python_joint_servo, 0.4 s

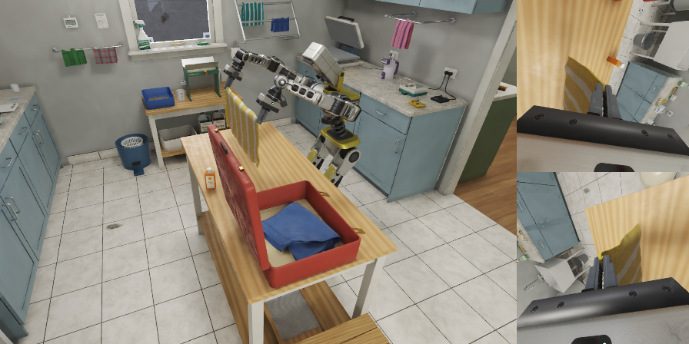R joints 124 30 -102 58 97 -82 -63, 627 -247 1185, 53 -1 -85, -85 1 -53, 4. L joints 119 32 -93 54 91 -85 -68, 634 272 1184, 53 -1 -85, 85 -1 53, 4. Torso joints 357. Base. Camera 1174 1542 1818, -32 -77 -56, -92 39 -1
right.servo_j([2.169, 0.532, -1.789, 1.012, 1.701, -1.426, -1.098])
right.gripper.move(0.004)
left.servo_j([2.085, 0.562, -1.631, 0.950, 1.596, -1.481, -1.191])
left.gripper.move(0.004)
torso.move(0.357)
base.move(0.000, 0.000, 0.000)

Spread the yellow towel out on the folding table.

right.servo_j([2.170, 0.535, -1.789, 1.018, 1.698, -1.422, -1.095])
right.gripper.move(0.000)
left.servo_j([2.086, 0.564, -1.631, 0.955, 1.593, -1.478, -1.188])
left.gripper.move(0.000)
